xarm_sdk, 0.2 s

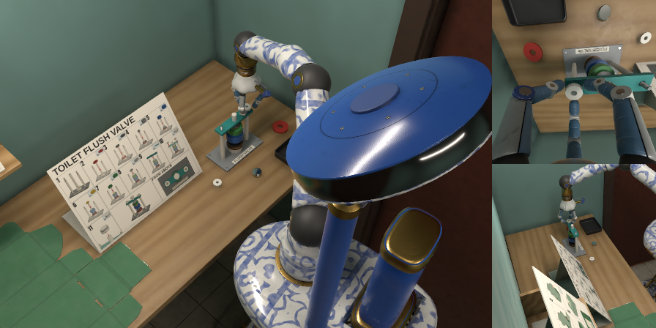R 515 -357 169, -1 0 -100, 65 76 -1, 35, tips 0 -26 146, 23 12 146, -22 13 146. Base. Camera -244 680 1472, 37 -50 -78, -80 -59 0
arm.set_servo_cartesian([515.4, -357.2, 168.6, -179.7, -0.1, 139.1])
arm.set_gripper_position(211)
arm.move_thumb(0.0, -25.5, 146.1)
arm.move_index(22.8, 12.3, 146.3)
arm.move_middle(-21.8, 13.2, 146.3)
base.move(0.0, 0.0, 0.0)

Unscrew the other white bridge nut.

arm.set_servo_cartesian([515.4, -357.3, 169.4, -179.7, -0.1, 111.6])
arm.set_gripper_position(220)
arm.move_thumb(0.0, -26.1, 146.4)
arm.move_index(23.4, 13.1, 147.0)
arm.move_middle(-22.7, 13.6, 146.7)
base.move(0.1, 0.0, 0.0)
